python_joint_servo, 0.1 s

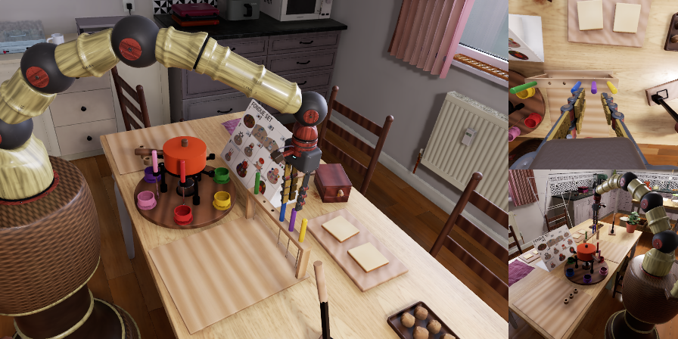R joints 52 43 15 54 0 67 -38, 502 -607 253, 0 0 -100, -25 -97 0, 34. Torso joints 249. Base. Camera -231 -1028 927, 65 50 -57, 65 -75 7
arm.servo_j([0.912, 0.749, 0.270, 0.945, 0.001, 1.173, -0.656])
arm.gripper.move(0.034)
torso.move(0.249)
base.move(0.000, 0.000, 0.000)

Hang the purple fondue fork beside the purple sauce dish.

arm.servo_j([0.912, 0.751, 0.271, 0.944, 0.001, 1.170, -0.656])
